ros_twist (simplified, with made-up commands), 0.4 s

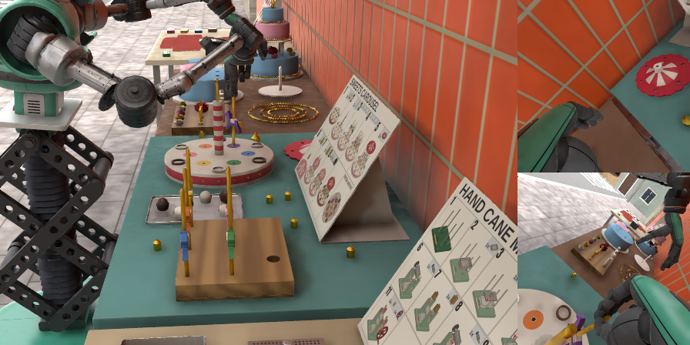R 516 -72 164, -2 14 -99, -13 98 14, 0, tips 17 45 121, 21 56 125, 7 62 128, -10 40 66, -21 39 60. L 575 218 209, -1 1 -100, -98 20 1, 96, tips 15 12 123, 21 -106 124, 4 -106 125, -13 -107 122, -28 -104 102. Base. Camera 415 -1719 573, 10 93 -37, 99 -11 -1

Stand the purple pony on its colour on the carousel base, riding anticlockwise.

right_twist: {linear: {x: 0.003, y: 0.000, z: 0.000}, angular: {x: -0.01, y: -0.02, z: 0.54}}
right_gripper: {position: 0.000}
right_thumb: {thumb_x: -0.001, thumb_y: 0.010, thumb_z: -0.002}
right_index: {index_x: -0.002, index_y: -0.006, index_z: 0.000}
right_middle: {middle_x: 0.000, middle_y: 0.000, middle_z: 0.000}
right_ring: {ring_x: 0.000, ring_y: 0.000, ring_z: 0.000}
right_little: {little_x: 0.000, little_y: 0.000, little_z: 0.000}
left_twist: {linear: {x: 0.000, y: 0.000, z: 0.000}, angular: {x: 0.00, y: 0.00, z: 0.00}}
left_gripper: {position: 0.096}
left_thumb: {thumb_x: 0.000, thumb_y: 0.000, thumb_z: 0.000}
left_index: {index_x: 0.000, index_y: 0.000, index_z: 0.000}
left_middle: {middle_x: 0.000, middle_y: 0.000, middle_z: 0.000}
left_ring: {ring_x: 0.000, ring_y: 0.000, ring_z: 0.000}
left_little: {little_x: 0.000, little_y: 0.000, little_z: 0.000}
cmd_vel: {linear: {x: 0.000, y: 0.000}, angular: {z: 0.000}}
